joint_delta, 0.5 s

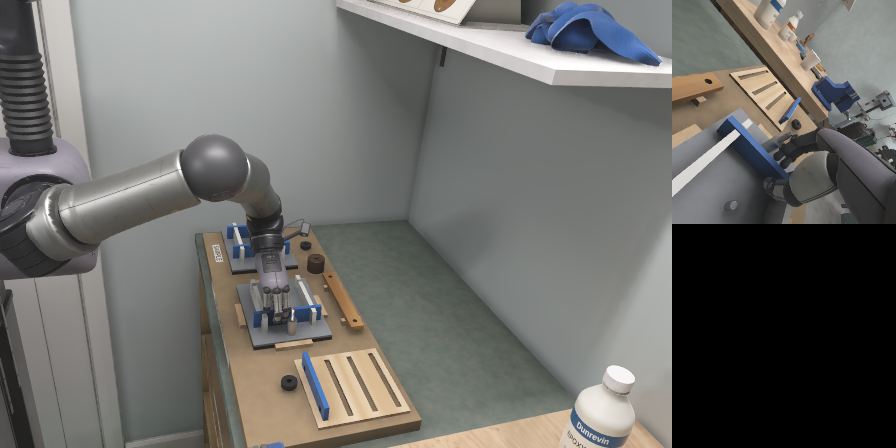R joints 121 19 46 107 101 90 -15, 440 -122 66, 3 -3 -100, -4 -100 3, 22, tips 12 22 104, 20 57 105, 5 57 105, -8 34 55. Torso joints 729. Base. Camera 236 -925 679, 31 84 -45, 95 -31 9

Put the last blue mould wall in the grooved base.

R546566485394647600563501t500500500i500501500m500500500r500500500 B500500500
